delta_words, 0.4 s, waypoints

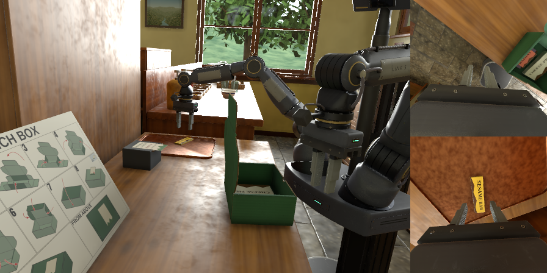R -81 336 1421, 0 100 0, -89 0 46, 53. L 253 242 577, 1 100 0, -43 0 90, 26. Base. Camera 419, 1 26 97, 100 -5 0

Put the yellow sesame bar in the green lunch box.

R down 65 near 1 cw 1 L right 0 B500500500
